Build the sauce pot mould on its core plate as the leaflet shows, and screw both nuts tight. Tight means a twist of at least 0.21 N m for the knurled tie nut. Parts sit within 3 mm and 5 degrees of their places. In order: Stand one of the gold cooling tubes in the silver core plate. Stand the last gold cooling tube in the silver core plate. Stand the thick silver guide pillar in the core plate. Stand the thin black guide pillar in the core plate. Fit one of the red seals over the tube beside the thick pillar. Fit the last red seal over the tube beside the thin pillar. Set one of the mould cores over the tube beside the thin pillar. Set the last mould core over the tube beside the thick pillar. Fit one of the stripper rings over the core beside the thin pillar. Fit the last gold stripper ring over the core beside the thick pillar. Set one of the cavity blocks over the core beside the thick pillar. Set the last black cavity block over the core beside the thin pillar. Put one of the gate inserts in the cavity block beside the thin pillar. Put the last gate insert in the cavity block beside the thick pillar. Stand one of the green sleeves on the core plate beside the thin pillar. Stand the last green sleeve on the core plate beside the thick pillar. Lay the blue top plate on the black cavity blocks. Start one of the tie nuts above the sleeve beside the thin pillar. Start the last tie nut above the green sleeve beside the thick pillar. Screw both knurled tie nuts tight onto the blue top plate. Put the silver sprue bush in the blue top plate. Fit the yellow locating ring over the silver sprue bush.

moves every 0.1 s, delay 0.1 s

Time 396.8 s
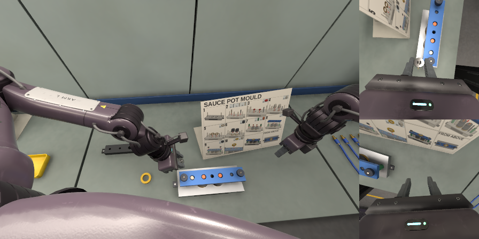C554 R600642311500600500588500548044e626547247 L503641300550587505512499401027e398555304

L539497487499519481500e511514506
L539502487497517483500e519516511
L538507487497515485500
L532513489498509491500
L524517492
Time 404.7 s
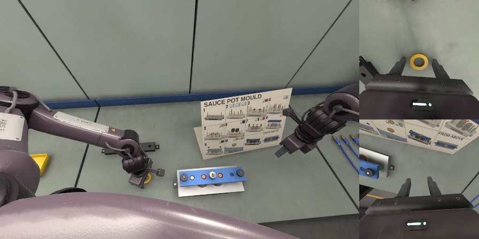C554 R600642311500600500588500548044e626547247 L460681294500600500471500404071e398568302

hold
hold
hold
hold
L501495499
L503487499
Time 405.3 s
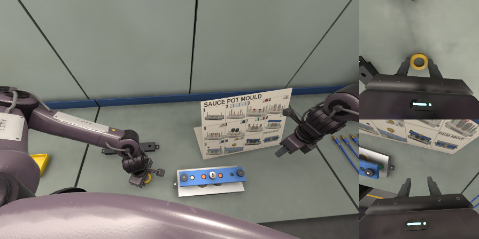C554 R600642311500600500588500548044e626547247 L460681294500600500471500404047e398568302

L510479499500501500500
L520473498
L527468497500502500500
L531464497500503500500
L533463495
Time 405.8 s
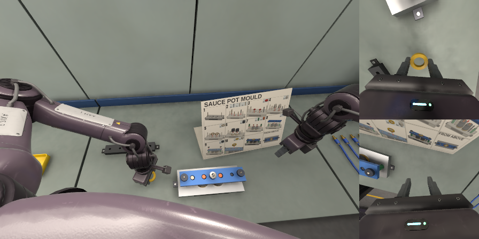C554 R600642311500600500588500548044e626547247 L468669294500600500469500405047e403565306

L534463494500502500500e538485521
L535464493500503500500e546472522
L536466493500503500500e550462520
L539470493500502500500e553463513
L542476494500502500500e552471507
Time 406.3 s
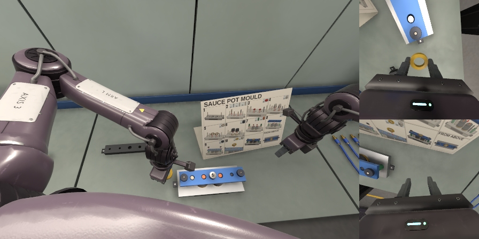C554 R600641311500600500588500548044e626547247 L488649291500600500464500407047e425552318

L545483496500502500500e549484503
L547490497500502500500e550487499
L548497499500503499500e551488494
L548504501500503499500e545498493
L544509502500502499500e541507491
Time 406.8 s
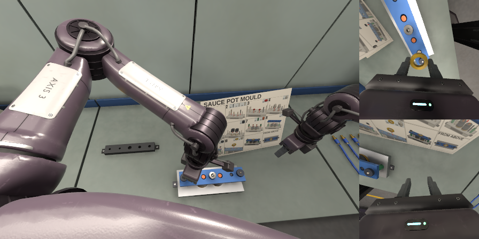C554 R600642311500600500588500548044e626547247 L514642290499600500460500408047e454542319

L536512502500502499500
L523514501
L509514500
L501512500
L499509500
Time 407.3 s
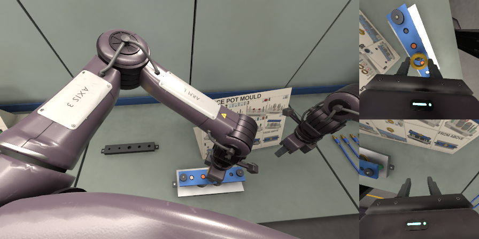C554 R599642311500600500588501548044e625547247 L530648291500600500458500409047e469546316

L499505499
L499502499
hold
hold
hold
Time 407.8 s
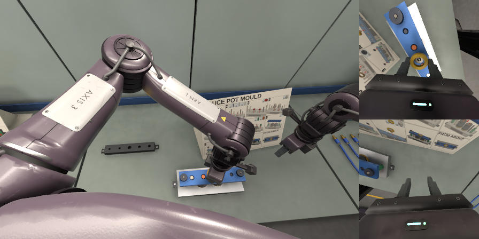C554 R599642311500600500588501548044e625547247 L531651291500600500458500409047e470548316

hold
hold
L498499500
hold
hold
L498499499
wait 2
L499500499
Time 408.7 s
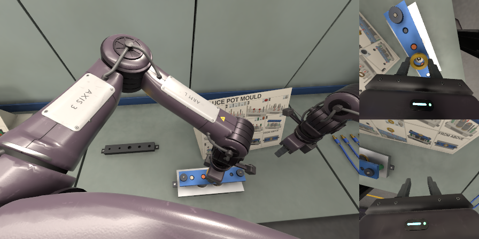C554 R599642311500600500588501548044e626547247 L530651291500600500458500409047e470548316

L499501499
L499502499
L499503499
L499505499
L499505499
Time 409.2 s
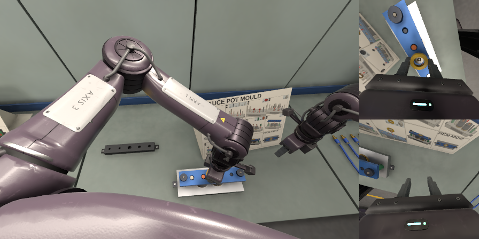C554 R599642311500600500588501548044e626547247 L531653292500600500458500409047e470549316

L499504499
L498505499
L498505499
L498505500
L498505500
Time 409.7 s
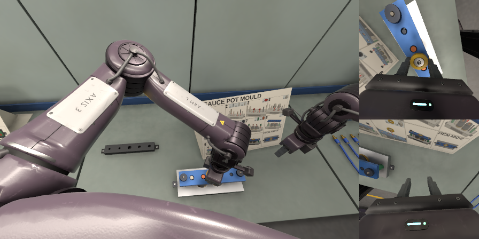C554 R599642311500600500588501548044e625547247 L531656291500600500458500409047e470550316

L498505499
L498503499
L498499499
hold
hold
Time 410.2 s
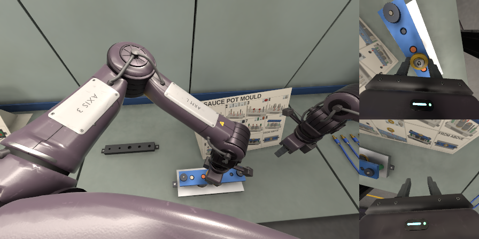C554 R599642311500600500588501548044e625547247 L531657292500600500458500409047e471551316

hold
hold
hold
L498499499500500500513
hold
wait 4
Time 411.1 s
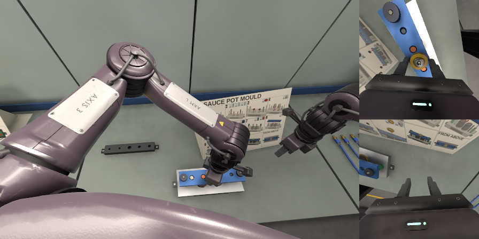C554 R599642311500600500588500548044e625547247 L530657291500600500458500409060e470551316

L500495500
L499487500
L493477499
L483470500
L473465501
